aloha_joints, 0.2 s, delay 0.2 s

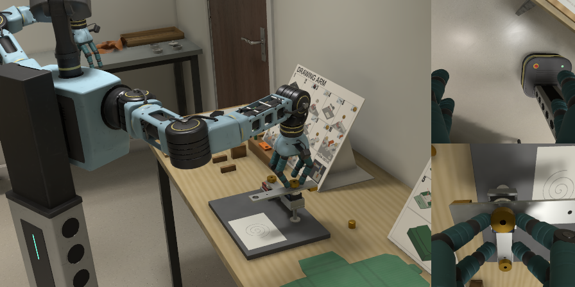R joints 87 115 -84 107 97 -90 -157, 286 -551 135, 5 7 -100, -85 52 0, 23, tips 19 -20 131, 19 20 132, -19 18 131, -19 -17 131. L joints -3 121 12 97 -58 93 -78, 406 426 290, 0 0 -100, 0 -100 0, 112, tips 19 66 131, 19 -66 131, -19 -66 131, -19 66 131. Torso joints 645. Base. Camera -816 -1293 830, 68 61 -40, 64 -76 -8
[-0.045, 2.110, 0.201, 1.701, -1.015, 1.631, -1.354, 1.00, 0.019, 0.066, 0.131, 0.019, -0.066, 0.131, -0.019, -0.066, 0.131, -0.019, 0.066, 0.131, 1.523, 2.015, -1.473, 1.871, 1.687, -1.578, -2.735, 0.21, 0.019, -0.020, 0.131, 0.019, 0.020, 0.132, -0.019, 0.018, 0.131, -0.019, -0.017, 0.131, 0.645, 0.000, 0.000, 0.000]

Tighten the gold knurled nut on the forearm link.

[-0.043, 2.109, 0.200, 1.702, -1.016, 1.632, -1.353, 1.00, 0.019, 0.066, 0.131, 0.019, -0.066, 0.131, -0.019, -0.066, 0.131, -0.019, 0.066, 0.131, 1.523, 2.016, -1.473, 1.872, 1.688, -1.577, -2.732, 0.04, 0.019, -0.002, 0.125, 0.019, -0.005, 0.120, -0.019, -0.003, 0.122, -0.019, 0.003, 0.121, 0.645, 0.000, 0.000, 0.000]
